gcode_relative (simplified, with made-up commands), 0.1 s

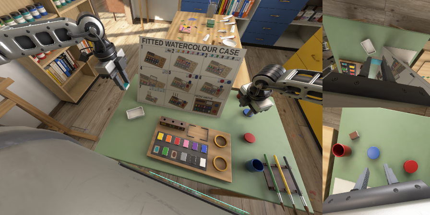R 509 -230 64, 17 -23 -96, -84 -54 -2, 42. L 385 286 160, 2 -20 -98, 100 5 1, 29. Base. Head 20 56. Camera 106 24 509, 53 19 -83, 34 -94 0

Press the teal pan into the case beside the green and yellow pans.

T1 G91 G1 X21.0 Y-12.9 Z-0.7 A-0.9 B-0.4 C2.4 S41.7
T2 G91 G1 X-17.1 Y-18.2 Z-7.3 A0.0 B0.0 C0.0 S18.8
